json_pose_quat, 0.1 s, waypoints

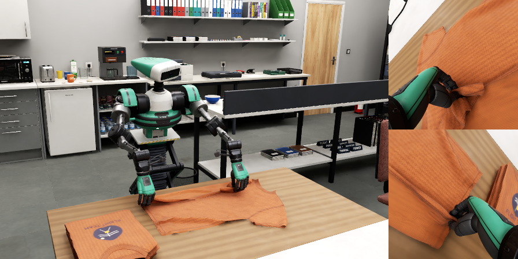R 660 -284 40, -41 -2 -91, 91 6 -41, 0, tips 15 40 123, 23 53 126, 4 57 126, -13 58 123, -29 59 110. L 699 171 35, -27 2 -96, -96 2 27, 2, tips 15 -38 123, 21 -55 126, 5 -55 125, -14 -58 123, -30 -59 110. Base. Camera 2192 -777 819, -87 42 -26, 43 90 1
{"right": {"position": [0.660, -0.284, 0.040], "rotation": [0.147, -0.668, -0.714, 0.152], "gripper": 0.000, "thumb": [0.015, 0.040, 0.123], "index": [0.023, 0.053, 0.126], "middle": [0.004, 0.057, 0.126], "ring": [-0.013, 0.058, 0.123], "little": [-0.029, 0.059, 0.110]}, "left": {"position": [0.699, 0.171, 0.035], "rotation": [0.091, 0.694, -0.707, -0.100], "gripper": 0.002, "thumb": [0.015, -0.038, 0.123], "index": [0.021, -0.055, 0.126], "middle": [0.005, -0.055, 0.125], "ring": [-0.014, -0.058, 0.123], "little": [-0.030, -0.059, 0.110]}, "base": [0.000, 0.000, 0.000]}

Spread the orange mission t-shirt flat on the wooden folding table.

{"right": {"rotation": [0.145, -0.668, -0.714, 0.152], "gripper": 0.033, "thumb": [0.015, 0.022, 0.124], "index": [0.021, 0.071, 0.125], "middle": [0.004, 0.071, 0.125], "ring": [-0.013, 0.070, 0.122], "little": [-0.027, 0.071, 0.109]}, "left": {"position": [0.699, 0.172, 0.035], "gripper": 0.035, "thumb": [0.015, -0.022, 0.124], "index": [0.021, -0.071, 0.125], "middle": [0.004, -0.072, 0.125], "ring": [-0.013, -0.071, 0.122], "little": [-0.028, -0.071, 0.110]}, "base": [0.001, 0.000, 0.000]}
